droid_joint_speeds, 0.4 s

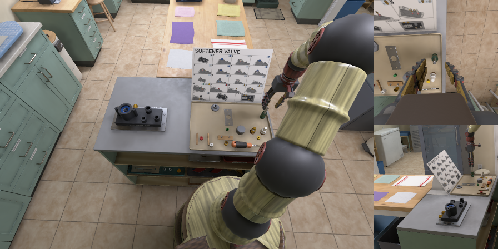R joints 47 18 26 90 0 47 -25, 431 -425 129, -1 0 -100, -36 -93 0, 54. Torso joints 266. Camera 40 164 862, 49 -17 -86, -32 -95 0

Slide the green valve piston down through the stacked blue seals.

[-0.01, -0.01, 0.00, 0.01, 0.00, -0.01, 0.01, 0.59, 0.000]
